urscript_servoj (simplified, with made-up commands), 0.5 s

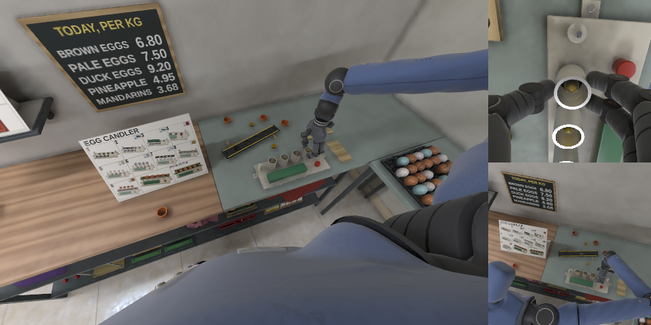R joints 96 68 -120 115 -68 -7 -50, 586 -472 64, -3 0 -100, -100 -8 3, 33, tips 0 -27 176, 15 28 178, -15 28 178. Torso joints 803. Base. Head -14 56. Camera 124 -26 786, 54 -13 -83, -25 -97 0
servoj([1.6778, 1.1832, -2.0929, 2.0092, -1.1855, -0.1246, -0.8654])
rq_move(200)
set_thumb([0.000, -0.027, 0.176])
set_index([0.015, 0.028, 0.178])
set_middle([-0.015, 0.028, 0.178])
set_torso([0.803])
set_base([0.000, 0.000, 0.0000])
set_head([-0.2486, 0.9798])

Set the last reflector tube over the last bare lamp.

servoj([1.6790, 1.1849, -2.0914, 2.0083, -1.1870, -0.1228, -0.8674])
rq_move(194)
set_thumb([0.000, -0.029, 0.176])
set_index([0.015, 0.031, 0.178])
set_middle([-0.015, 0.031, 0.178])
set_base([0.000, 0.000, 0.0001])
